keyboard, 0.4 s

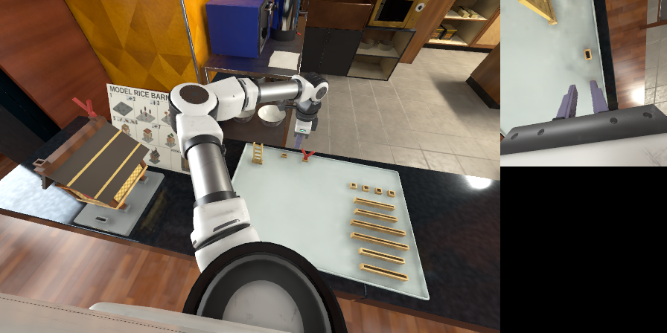R 181 527 529, -1 100 0, 25 0 97, 24. Base. Head 8 52. Camera 651, 0 79 61, 100 0 0

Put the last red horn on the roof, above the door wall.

> d47 f24 w6
